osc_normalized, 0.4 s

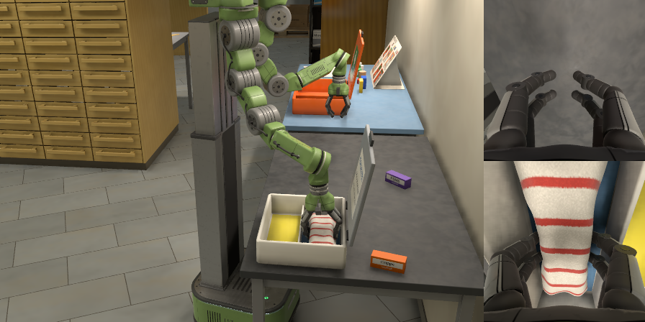R 461 -465 31, 9 2 -100, -97 -21 -9, 68, tips 18 -43 147, 18 41 147, -18 40 147, -18 -43 147. L 325 367 160, 0 0 -100, 99 17 0, 25, tips 18 21 146, 18 -21 147, -18 -21 147, -18 21 147. Base. Camera 790 -1925 939, -35 85 -40, 93 37 -3

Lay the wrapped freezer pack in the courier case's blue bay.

[0.000, 0.000, 0.000, 0.000, 0.000, 0.000, -0.32, 0.000, -0.047, -0.001, 0.000, 0.058, 0.002, 0.000, 0.067, 0.000, 0.000, -0.051, 0.001, 0.000, 0.000, 0.000, 0.000, 0.000, 0.000, 0.59, 0.000, 0.000, 0.000, 0.000, 0.000, 0.000, 0.000, 0.000, 0.000, 0.000, 0.000, 0.000, 0.000, 0.000, 0.000]
